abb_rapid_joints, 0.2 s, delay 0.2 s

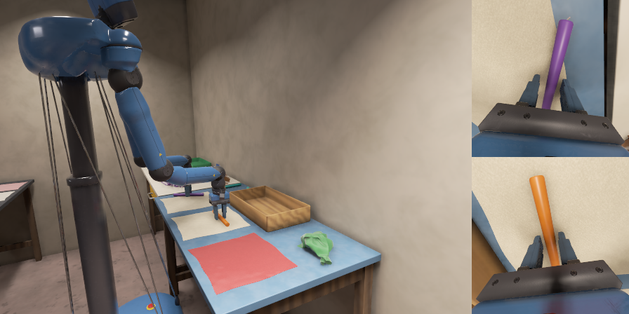R joints -26 11 71 0 -82 -67, 456 -35 18, 0 0 -100, -100 -4 0, 32. L joints 33 3 82 0 -85 -58, 388 418 20, 1 0 -100, 42 91 0, 42. Torso joints 785. Base. Camera 80 -1254 541, 36 92 -17, 93 -37 -4
T_ROB_R: MoveAbsJ [-25.5,11.3,71.1,0.1,-82.4,-66.7], vmax, fine, tool0;
T_ROB_R: g_MoveTo 32.4;
T_ROB_L: MoveAbsJ [33.4,2.8,82.2,0.1,-84.6,-58.4], vmax, fine, tool0;
T_ROB_L: g_MoveTo 41.6;
Set_torso [784.6];
Set_base [0.0,0.0,0.0];

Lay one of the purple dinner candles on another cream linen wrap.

T_ROB_L: MoveAbsJ [33.3,3.0,81.2,0.1,-83.9,-58.9], vmax, fine, tool0;
T_ROB_L: g_MoveTo 37.6;
